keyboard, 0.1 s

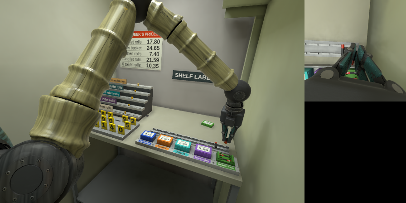R 363 331 562, 16 97 21, 80 0 -60, 9. Camera 1249, 1 30 95, 100 -4 0

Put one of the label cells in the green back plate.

> a1 r1 s4 e4 x9
